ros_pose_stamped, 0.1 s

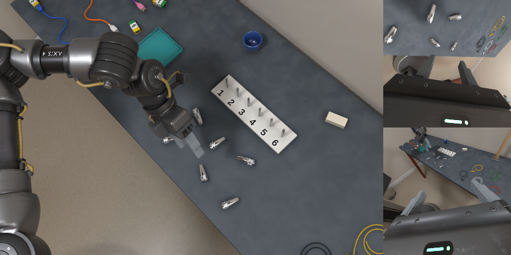R 497 -35 323, -4 86 -50, 100 8 5, 110. L 321 531 146, 37 -42 -83, 67 -50 55, 58. Camera 444 253 1038, -13 34 -93, 99 5 -12
right_pose: {position: {x: 0.4971, y: -0.0352, z: 0.3230}, orientation: {x: -0.580, y: -0.644, z: -0.354, w: 0.351}}
right_gripper: {position: 0.1100}
left_pose: {position: {x: 0.3208, y: 0.5314, z: 0.1463}, orientation: {x: 0.862, y: 0.416, z: 0.079, w: 0.279}}
left_gripper: {position: 0.0581}

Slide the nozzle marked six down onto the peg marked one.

right_pose: {position: {x: 0.4971, y: -0.0354, z: 0.3231}, orientation: {x: -0.580, y: -0.644, z: -0.354, w: 0.351}}
left_pose: {position: {x: 0.3242, y: 0.5288, z: 0.1331}, orientation: {x: 0.832, y: 0.473, z: 0.031, w: 0.289}}
left_gripper: {position: 0.0541}
